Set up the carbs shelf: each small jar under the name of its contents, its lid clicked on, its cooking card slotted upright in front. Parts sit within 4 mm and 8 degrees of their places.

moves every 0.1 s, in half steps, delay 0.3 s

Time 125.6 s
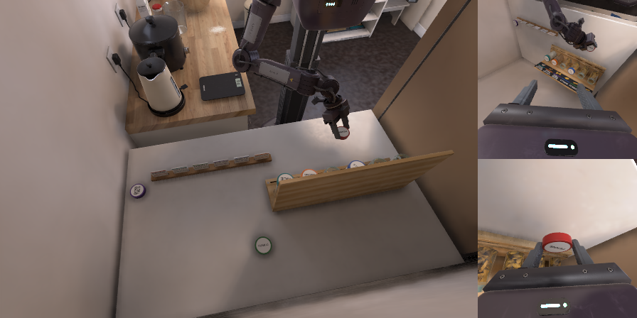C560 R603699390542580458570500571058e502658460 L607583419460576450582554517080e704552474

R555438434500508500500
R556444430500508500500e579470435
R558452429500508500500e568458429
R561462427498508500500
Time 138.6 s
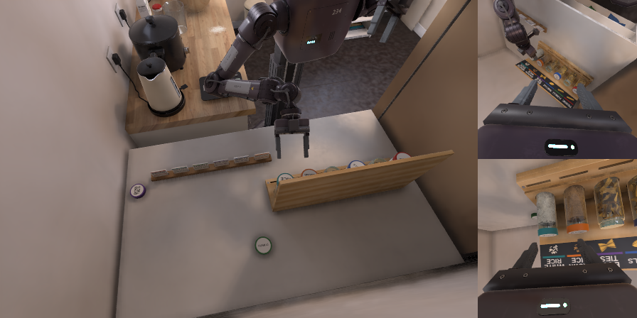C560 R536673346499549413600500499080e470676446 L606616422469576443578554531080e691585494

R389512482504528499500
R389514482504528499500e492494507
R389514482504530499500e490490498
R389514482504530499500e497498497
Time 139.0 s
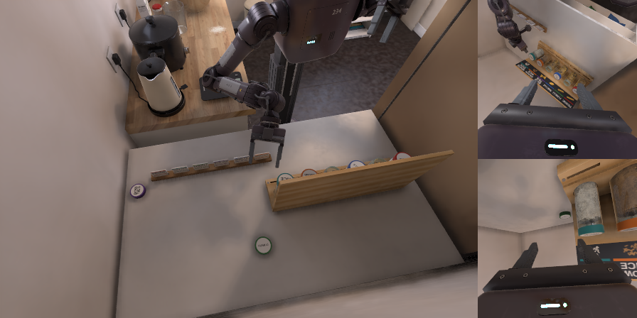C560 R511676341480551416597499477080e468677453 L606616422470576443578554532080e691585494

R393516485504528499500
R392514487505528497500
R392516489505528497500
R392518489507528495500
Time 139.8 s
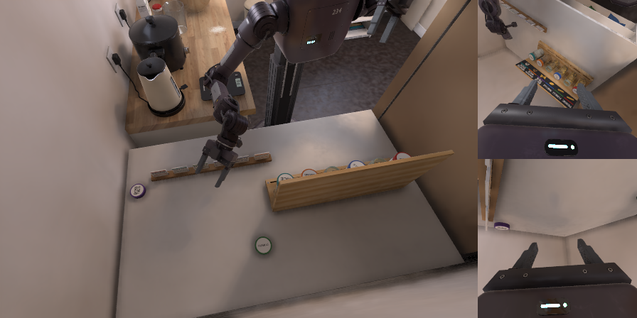C560 R462684333450559437578500438080e469678451 L605616422470576443578554532080e691585494

R396524507508524491500
R398526509508524490500
R399528513509522488500
R400530518509520488500e489472465
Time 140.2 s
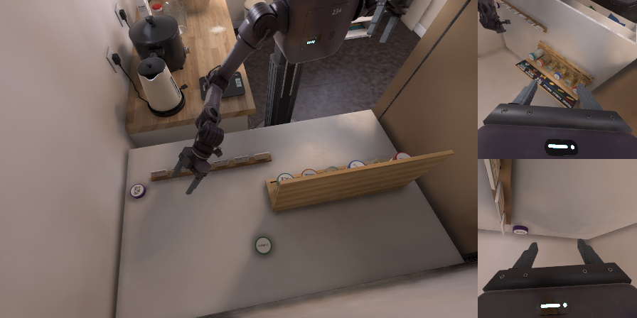C560 R438689332443565451565499424080e470677446 L605616422470576443578554532080e691585494

R404530520507520487500
R407528523507518487500
R422524522507516487500
R439520520504512489500
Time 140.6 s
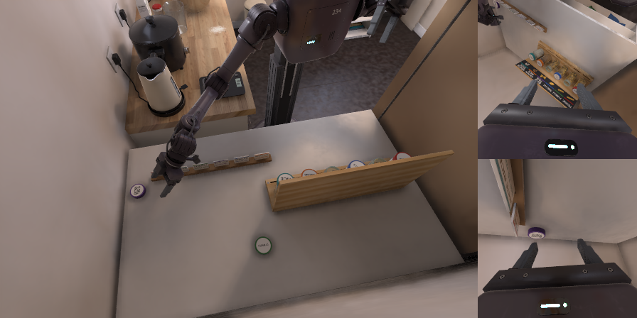C560 R414697334442574466550500414080e469673438 L605616422470576443578554532080e691585494

R458514516501508494500
R475506511503506497500
R489500506
hold
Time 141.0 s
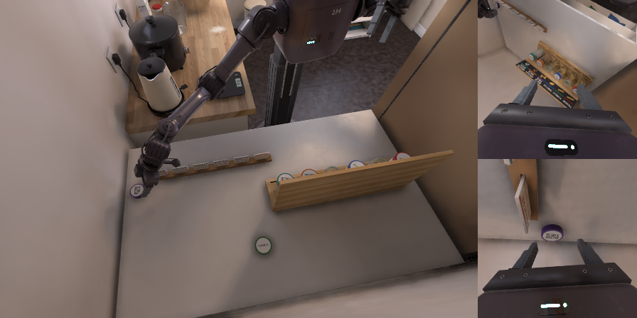C560 R396703338446581477539500408080e467665431 L605616422470576443578554531080e691585494

hold
hold
hold
hold
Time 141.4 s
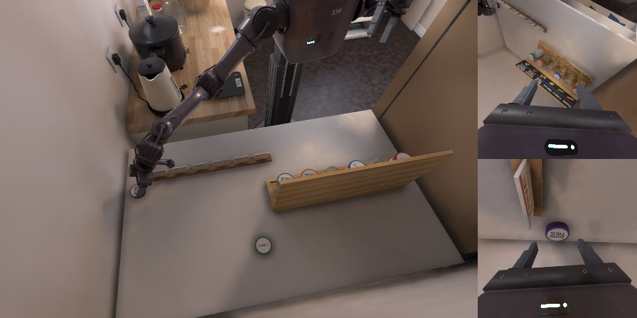C560 R392704339447582479537500407080e466662428 L605616422470576443578554532080e691585494

R503496505
R505496505
hold
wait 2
R502506502
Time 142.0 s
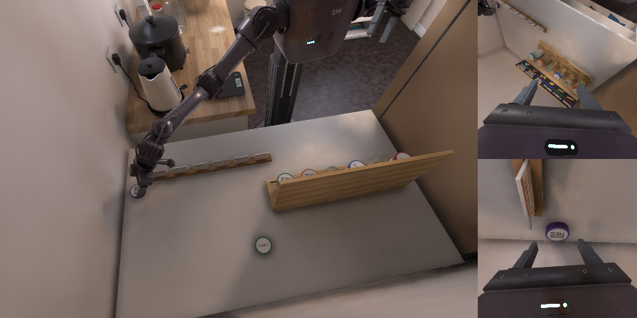C560 R393704339447582479537500407080e466662429 L605616422470576443578554532080e691585494

R498518500
R491534496498500500500
R481542494498500500494
R482534496
R488518497
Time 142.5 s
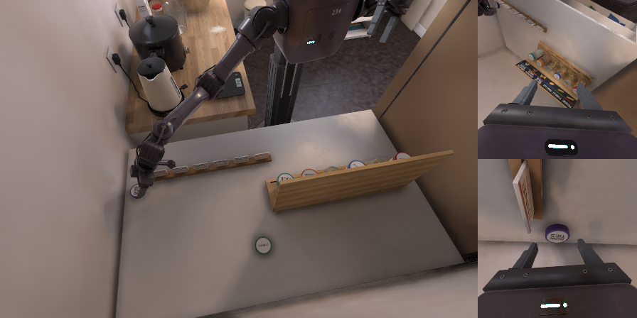C560 R393707339447582479537501407080e467662428 L605616422470576443578554532080e691585494

R496506501
hold
hold
R501496504500500500474
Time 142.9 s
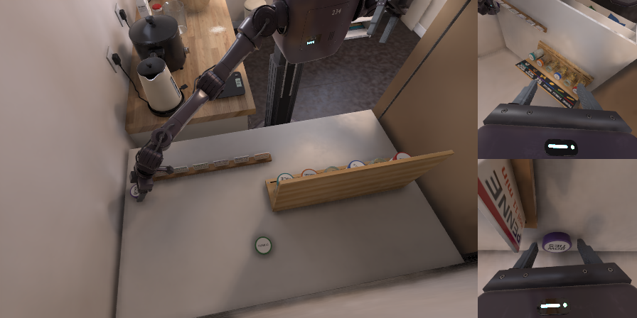C560 R389715337447582479537500407074e468658424 L605616421470577443578554532080e691585494

hold
hold
R503496503
hold
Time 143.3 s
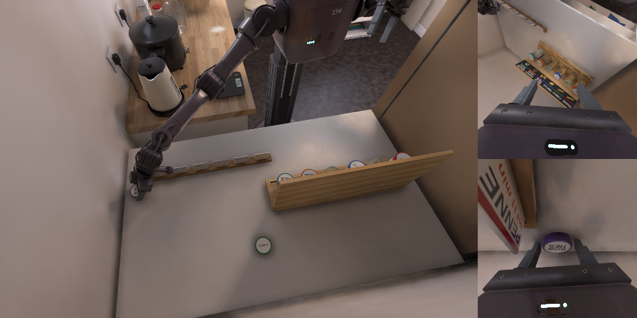C560 R388715337447582479537500407061e468658423 L605616422470576443578554532080e691585494

hold
R505490503
R513482499500498500500
R530470492500494500500
R550462484500490498500
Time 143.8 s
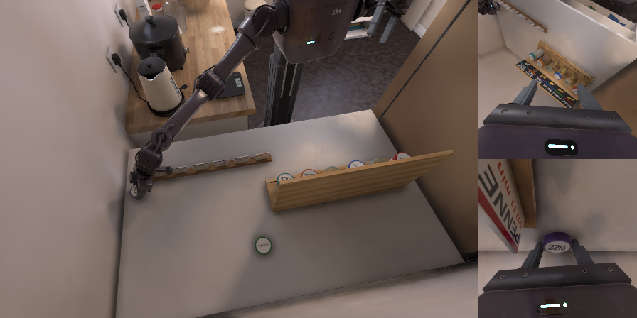C560 R388715337447582479537500407058e468658423 L605616422470576443578554532080e691585494

R573460475501486496500
R590458470503482497500
R598458470503482497500
R600458472501482496500
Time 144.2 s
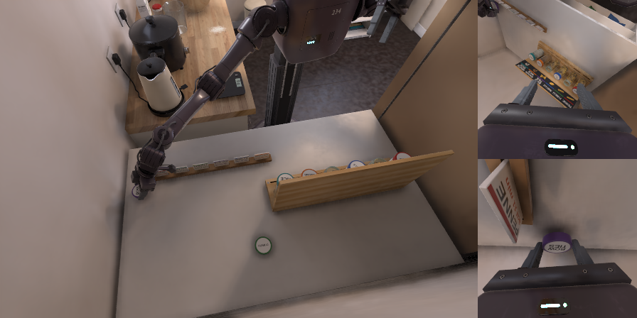C560 R394709334449583477541500409058e468661426 L605616422470577443578554532080e691585494

R601460477501480496500
R602460481503480497500 L501498504
R602460483500482498500
R603460485500482500500
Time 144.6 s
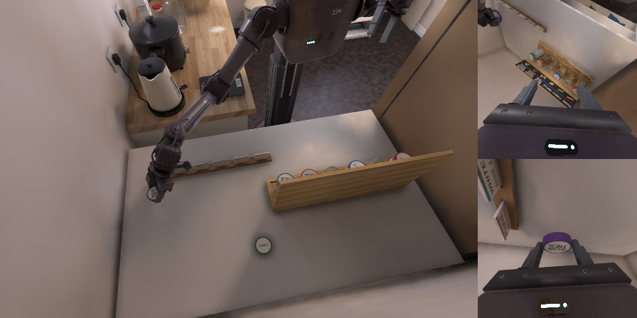C560 R416700327454584471553500415058e473668426 L605616422470577443578554532080e691585494

R606464492500482500500
R605464496500482498500
R605466498500480500500
R606466500500480500500
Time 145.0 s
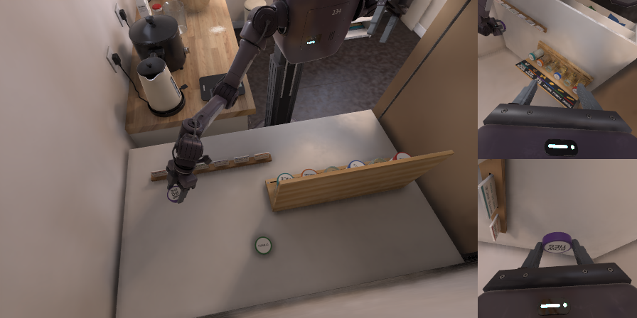C560 R438692324460585466565500424058e481673424 L605616422470577443578554532080e691585494

R607468505500482500500
R607468508498482502500
R606470510498482502500e549512492
R606474512498482500500
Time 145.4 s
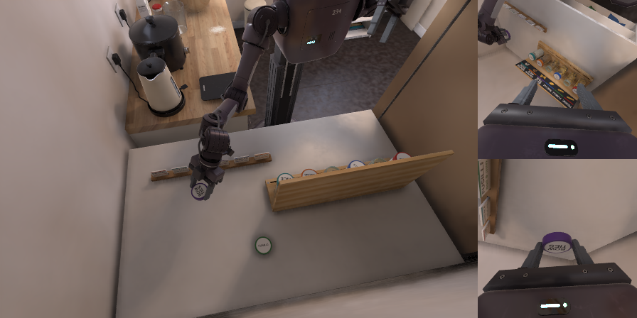C560 R462685323465585460576500435058e492678423 L605616422470577443578554532080e691585494

R608476513498480500500
R607478515498480502500
R607478517498480502500
R606482519498478502500
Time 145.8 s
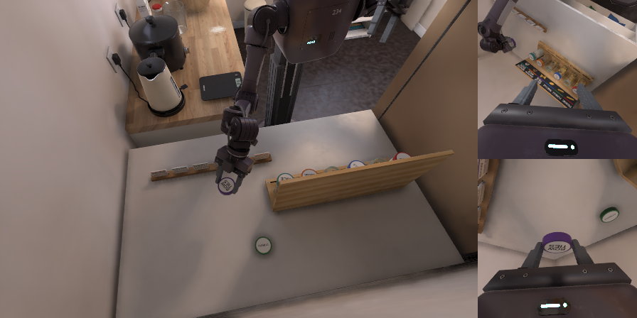C560 R486678325471584454584500446058e503682422 L605616422470576443578554532080e691585494

R608486519498478502500
R608488519498478500500e547504502
R609492517498476500500e547502502
R609494517498474500500
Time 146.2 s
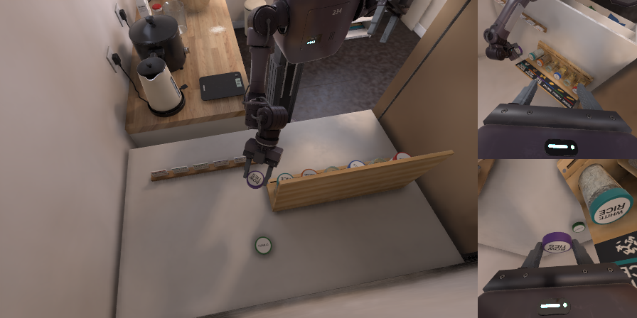C560 R510674328477583448592500460058e512685423 L606616422470576443578554532080e691585494

R609498517498474500500
R609500517500474500500
R609504515500472500500
R608508513500470500500
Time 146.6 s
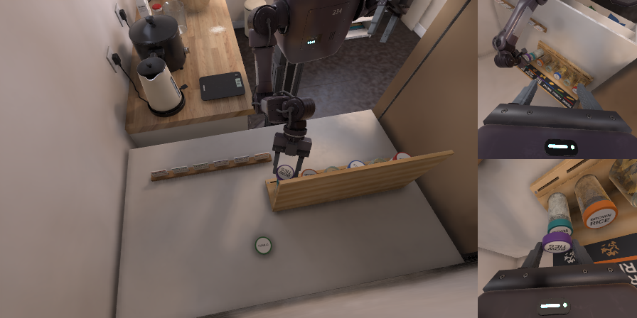C560 R534672332487582444597500477058e522686425 L606616422470576443578554532080e691585494

R602512510500472498500
R591512507500474498500
R566510506502480500500
R540506504502486500500
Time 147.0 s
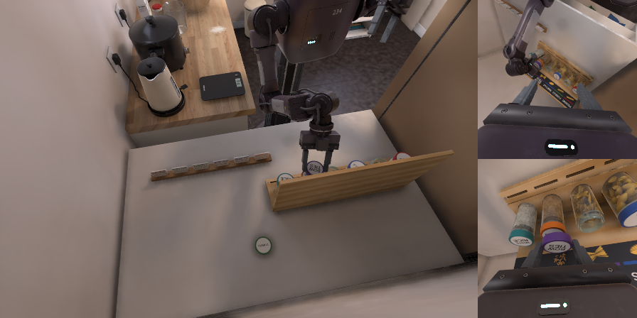C560 R559673335499581442600501499058e529685426 L606616422470576443578554532080e691585494

R516502503
hold
hold
R498498502
